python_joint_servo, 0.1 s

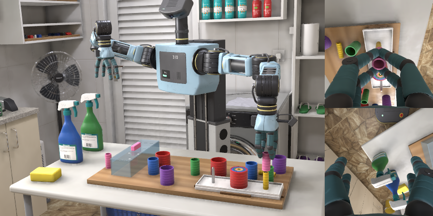R joints 112 52 -82 117 114 -105 -20, 373 -170 1168, 0 0 -100, 0 100 0, 112, tips 19 -66 131, 19 66 131, -19 66 131, -19 -66 131. L joints 95 93 -99 58 -88 86 -10, 317 710 980, 0 0 -100, 90 43 0, 0, tips 19 5 131, 19 -6 132, -19 -6 131, -19 6 130. Torso joints 735. Base. Camera 1339 1514 1414, -59 -78 -21, -79 61 -4
right.servo_j([1.955, 0.909, -1.439, 2.050, 1.993, -1.835, -0.357])
right.gripper.move(0.112)
right.move_thumb(0.019, -0.066, 0.131)
right.move_index(0.019, 0.066, 0.131)
right.move_middle(-0.019, 0.066, 0.131)
right.move_ring(-0.019, -0.066, 0.131)
left.servo_j([1.658, 1.630, -1.729, 1.018, -1.537, 1.505, -0.169])
left.gripper.move(0.000)
left.move_thumb(0.019, 0.005, 0.131)
left.move_index(0.019, -0.006, 0.132)
left.move_middle(-0.019, -0.006, 0.131)
left.move_ring(-0.019, 0.006, 0.130)
torso.move(0.735)
base.move(0.000, 0.000, 0.000)

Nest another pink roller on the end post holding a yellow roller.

left.servo_j([1.650, 1.615, -1.737, 1.010, -1.540, 1.506, -0.163])
left.move_thumb(0.019, -0.003, 0.127)
left.move_index(0.019, 0.008, 0.125)
left.move_middle(-0.019, 0.004, 0.125)
left.move_ring(-0.019, -0.005, 0.125)
